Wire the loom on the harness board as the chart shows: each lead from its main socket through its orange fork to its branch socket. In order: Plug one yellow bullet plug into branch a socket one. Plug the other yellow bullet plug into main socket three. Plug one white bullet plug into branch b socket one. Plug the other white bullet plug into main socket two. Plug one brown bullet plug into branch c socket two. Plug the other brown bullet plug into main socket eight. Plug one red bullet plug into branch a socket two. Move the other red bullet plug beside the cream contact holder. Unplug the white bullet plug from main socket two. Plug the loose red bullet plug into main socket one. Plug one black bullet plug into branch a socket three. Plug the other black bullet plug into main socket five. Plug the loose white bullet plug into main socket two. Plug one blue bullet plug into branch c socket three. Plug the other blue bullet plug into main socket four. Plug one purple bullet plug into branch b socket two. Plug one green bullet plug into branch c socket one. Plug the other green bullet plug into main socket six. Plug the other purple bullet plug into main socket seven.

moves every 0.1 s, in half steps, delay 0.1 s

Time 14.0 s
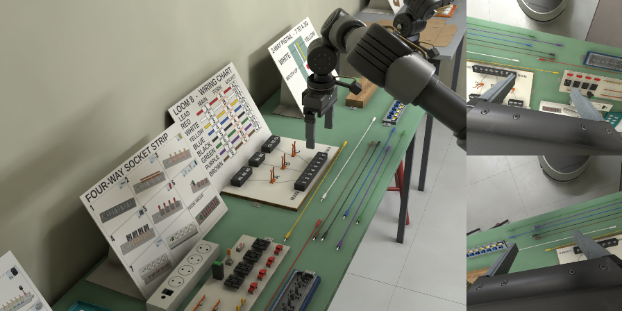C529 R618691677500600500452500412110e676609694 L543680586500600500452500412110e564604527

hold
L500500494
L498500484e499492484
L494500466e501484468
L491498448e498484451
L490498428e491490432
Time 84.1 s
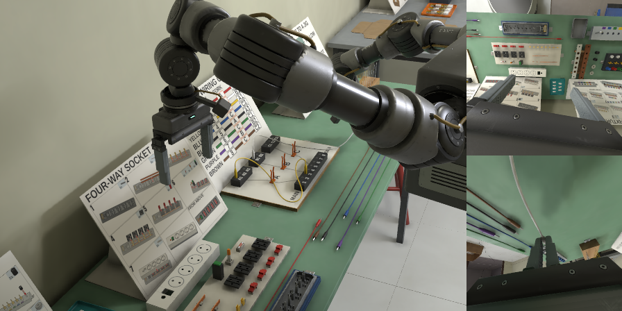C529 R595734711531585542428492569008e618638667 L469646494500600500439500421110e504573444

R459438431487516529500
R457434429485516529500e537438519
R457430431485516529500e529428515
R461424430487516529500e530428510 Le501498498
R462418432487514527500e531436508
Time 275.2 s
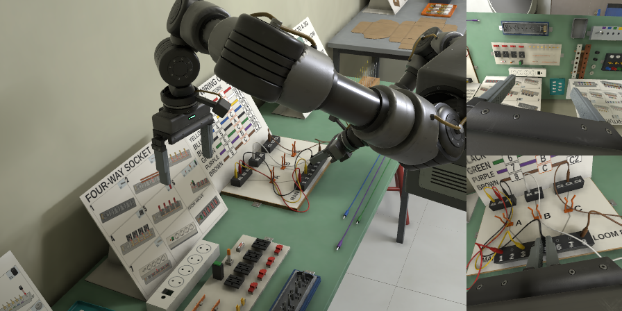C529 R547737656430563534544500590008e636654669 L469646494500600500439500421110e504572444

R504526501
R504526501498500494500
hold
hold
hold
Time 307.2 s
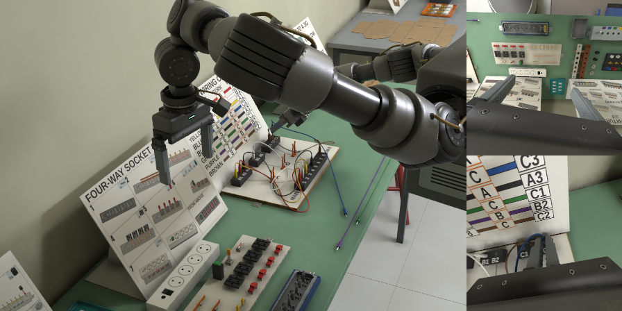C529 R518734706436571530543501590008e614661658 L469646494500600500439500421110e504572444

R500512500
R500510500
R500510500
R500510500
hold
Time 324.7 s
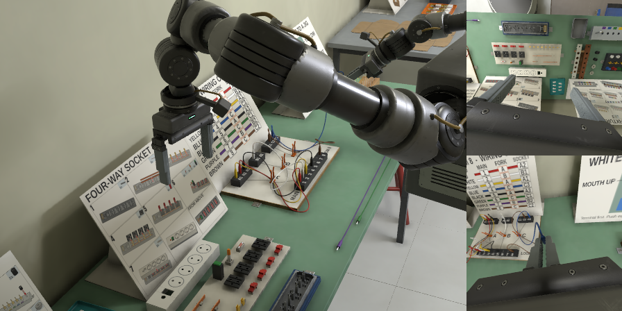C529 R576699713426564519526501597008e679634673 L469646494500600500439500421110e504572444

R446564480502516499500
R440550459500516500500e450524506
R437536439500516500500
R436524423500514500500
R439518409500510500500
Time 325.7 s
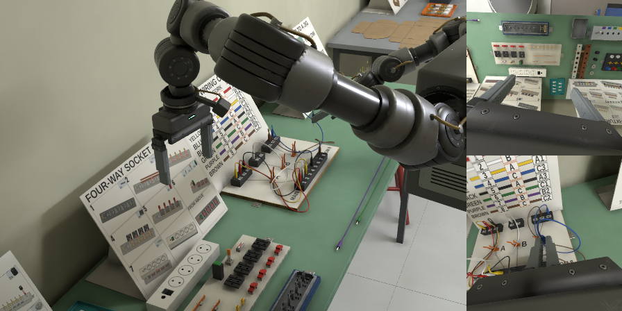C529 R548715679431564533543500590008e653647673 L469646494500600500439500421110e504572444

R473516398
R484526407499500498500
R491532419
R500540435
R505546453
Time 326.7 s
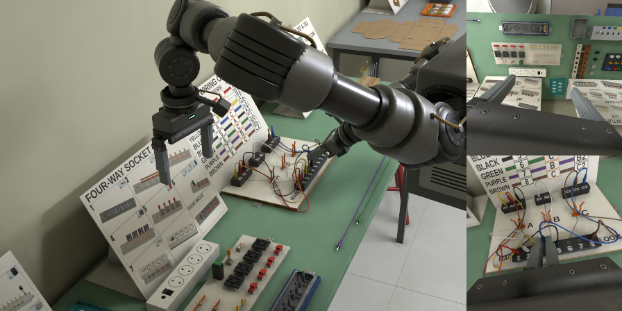C529 R544731650431565533543500590008e642662667 L469646494500600500439500421110e504572444

R500518500
R502516499
R502514499
R500510500e494502500
R500510500e494500500
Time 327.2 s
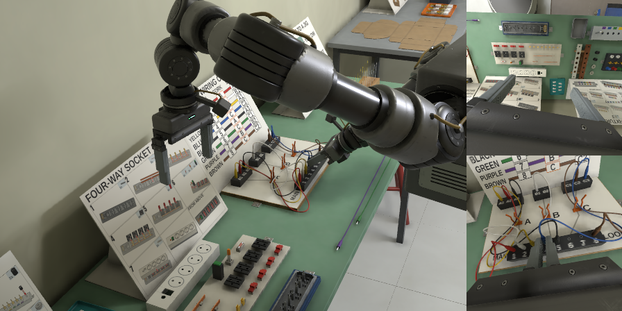C529 R544736650431564533543500590008e641664666 L469646494500600500439500421110e504573444

hold
R501506498
R501506498
hold
hold
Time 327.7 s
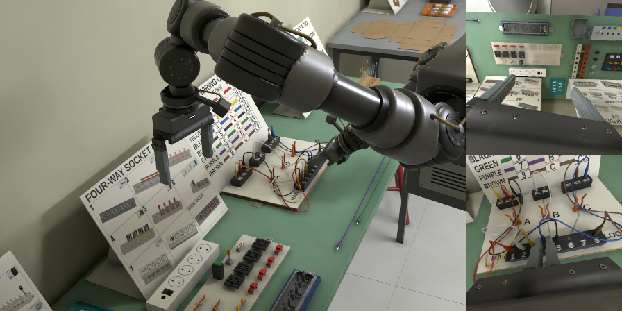C529 R544736650431564533544500590008e641664666 L469646494500600500439500421110e504573444

R502512499
R502518499
R502522499
R502522499499500496500
R502524499
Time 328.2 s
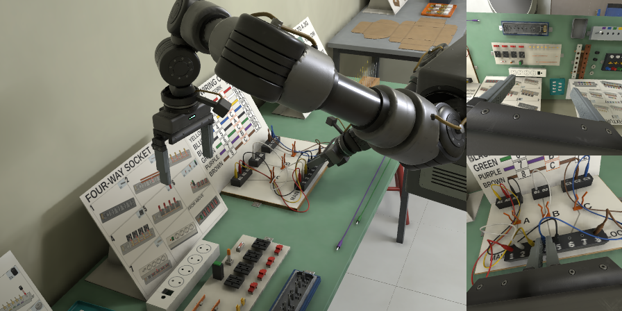C529 R544738650430563534544500590008e641665665 L469646494500600500439500421110e504572444

R504526501
hold
R504520501
hold
hold
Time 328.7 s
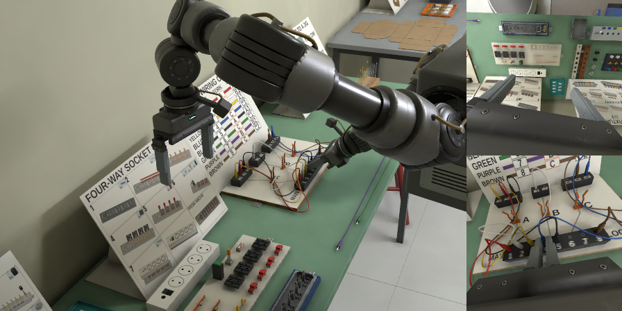C529 R544739650430563534544500590008e641666665 L469646493500600500439500421110e504573444

R502510499
R502502499499500496510
R502500499499500498507
hold
hold
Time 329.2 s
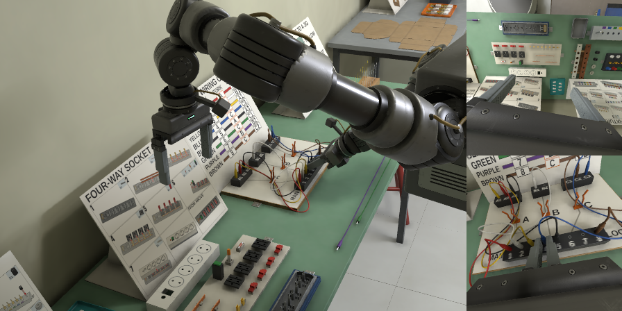C529 R544739650431564534544500590016e641666665 L469646494500600500439500421110e504573444

hold
R504496499
R507492496
R513480494
R518466491
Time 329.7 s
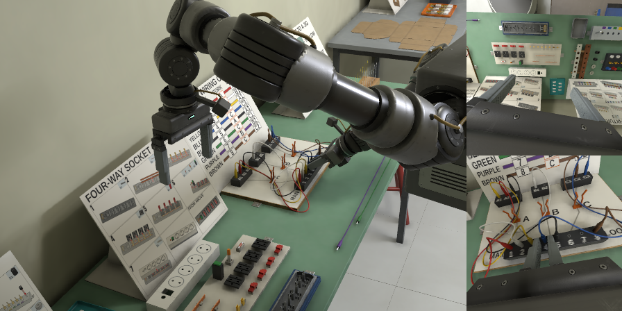C529 R545737649431564533544500590015e642665666 L469646494500600500439500421110e504572444

R524454491499498498500
R529448492501496496500
R532448497502494493500
R534450501504490491500
R536456508504486486500
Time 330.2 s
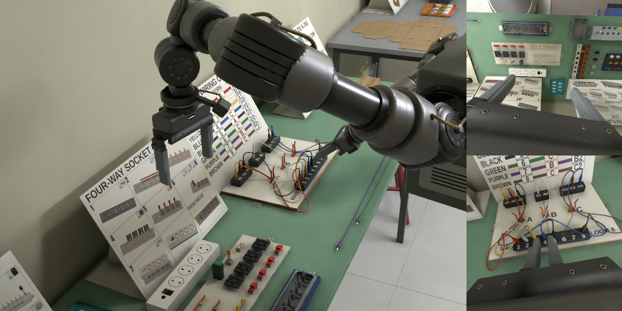C529 R553724648432567531539497592015e649656670 L469646494500600500439500421110e504572444

R537464514507482481500
R539478520507478475500e505438517
R543490525509476473500e504440513
R543496527510476470500e506450513
R544498529510474470500e509456510
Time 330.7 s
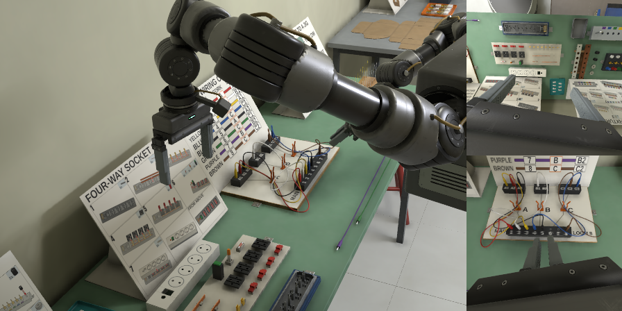C529 R563719653442577525519484597015e652642674 L469646494500600500439500421110e504572444

R542496530510474470500
R544496529510474470500
R541498528510474470500
R542500530510474470500
R542502530508474471500
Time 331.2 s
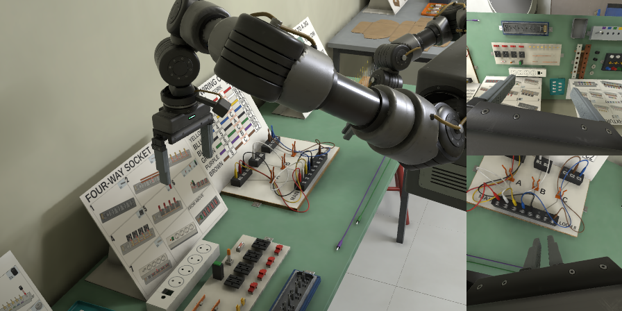C529 R574718660458588520490473596015e654633676 L469646494500600500439500421110e504573444

R544502529509474473500
R544504529511474472500
R544506531510474470500
R542508530510474470500
R542508530511476472500
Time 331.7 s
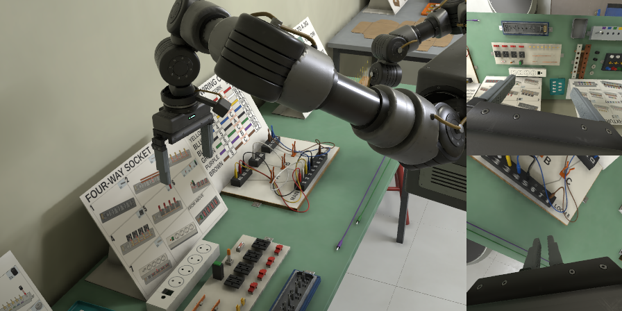C529 R585719668476595520462472588015e653629676 L469646494500600500439500421110e504573444

R542508532511474472500
R542508532511474472500
R544510531510474470500e482488501
R544510531510474470500
R543510533511474472500
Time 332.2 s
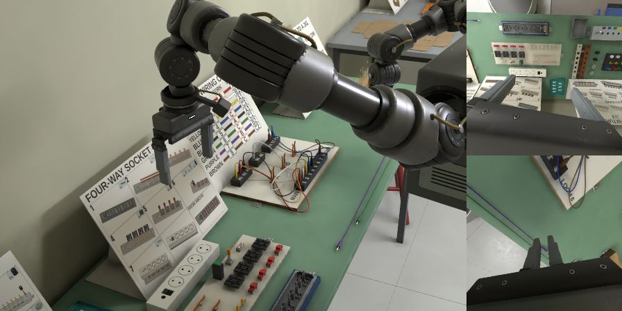C529 R596721676495596526436477573015e650627676 L469646494500600500439500421110e504573444

R542514532511474472500
R544516531511474472500
R542516532511474472500
R540518530509476473500
R535520529509478474500
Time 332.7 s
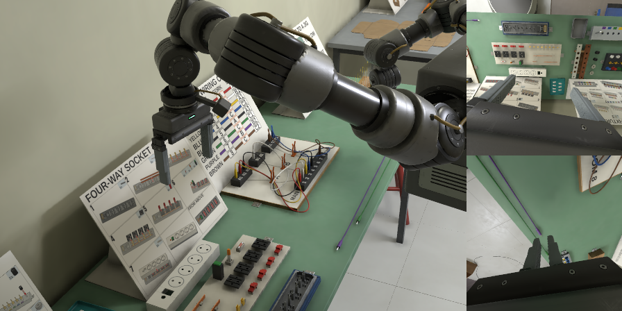C529 R607725684512593535417490554015e647628676 L469646494500600500439500421110e504573444

R530522525508482479500
R526522519508484483500
R520522513505488488500
R513518511504492491500
R506514507
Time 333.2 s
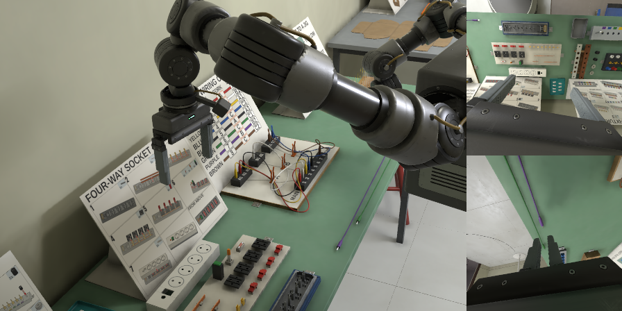C529 R613731689520589542410500543015e644632675 L469646494500600500439500421110e504573444

R502510501
hold
R500502500
hold
R500500500
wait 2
R500504500504498499500
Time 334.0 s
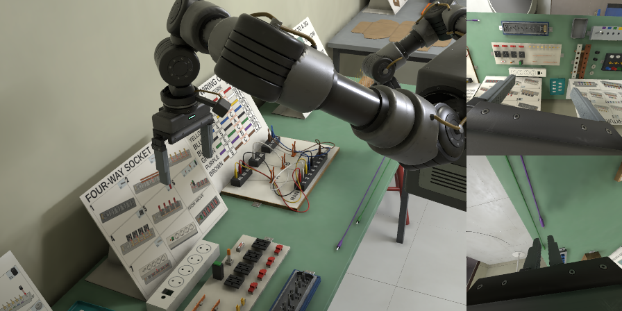C529 R614732689520588542410500543015e643633675 L469646494500600500439500421110e504573444

R500508500507498496500
R502514501513500494500
R503520503519500493500
R505530503524502489500e432536480
R505534503525502487500e418536474
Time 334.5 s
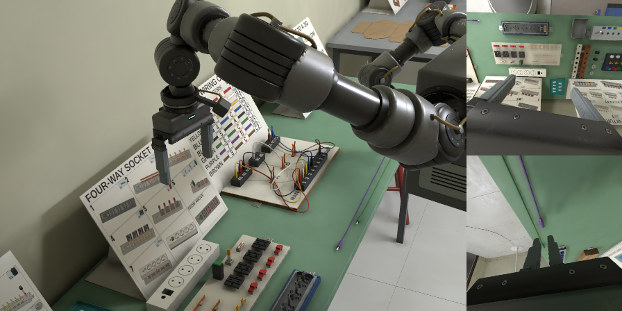C529 R614737690525581553409500543015e634638673 L469646494500600500439500421110e504573444

R504534505524500489500e421534471
R504532507519498493500
R504532507511500495500
R506532507
R504526505502500499500
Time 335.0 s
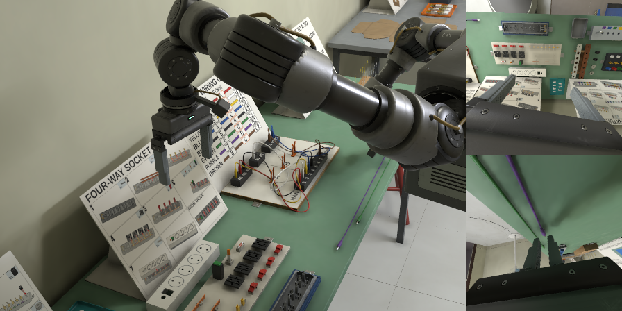C529 R615746692530571564410500543015e622647667 L469646494500600500439500421110e504573444

R502518501
R500512500
hold
R500502500
hold
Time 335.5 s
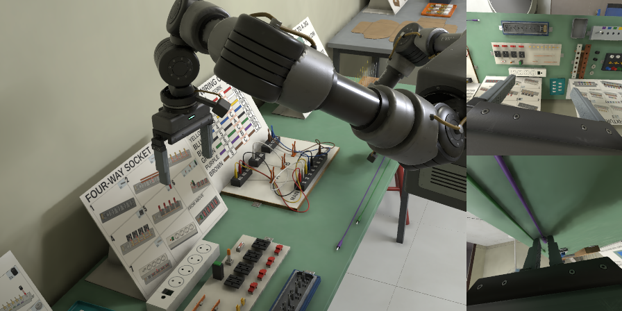C529 R615748692530571564409500543015e621649666 L469646494500600500439500421110e504573444

R500502500500500500485
hold
hold
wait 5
R501496502
R500488500
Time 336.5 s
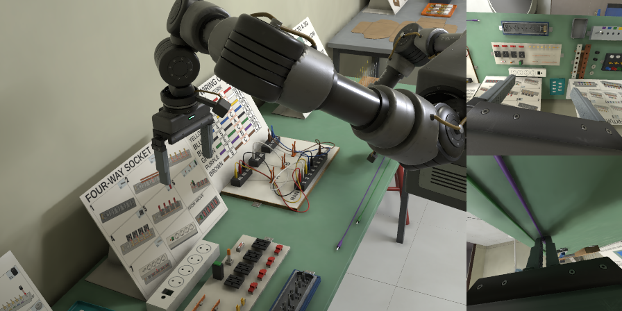C529 R615748692530570564409500543008e621649666 L469646494500600500439500421110e504573444

R494474500499502502500
R487462498498504507500
R474446497495508512500
R459438495494512516500e495436510
R444432493492518521500e487428506
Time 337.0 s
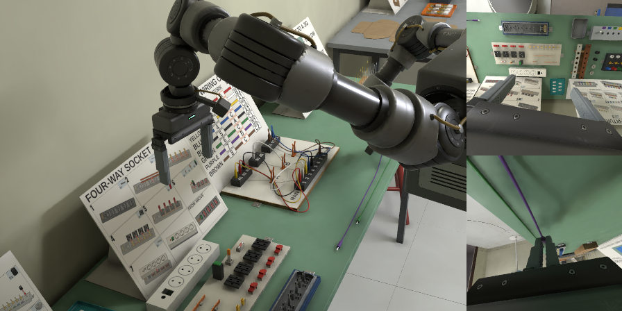C529 R611739691528574561411496546008e623639669 L469646494500600500439500421110e504573444

R433430490490520524500e493430506
R426428490489522528500e497426505
R424428490490524530500e491424498
R424436490490524530500
R424444489488522531500
